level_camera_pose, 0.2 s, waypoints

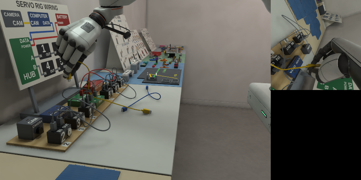R -237 166 816, -54 84 10, -19 -1 -98, 0, tips 33 55 176, 30 86 179, 8 53 98, -14 52 85, -30 52 79. Base. Camera 344, 0 28 96, 100 -1 0
R441541454446584510481499402000t500500500i500500500m500500500r500500500l500500500 B500500500

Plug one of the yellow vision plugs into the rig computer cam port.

R431542447448585510480499402000t499514495i499486495r500499501l501500500
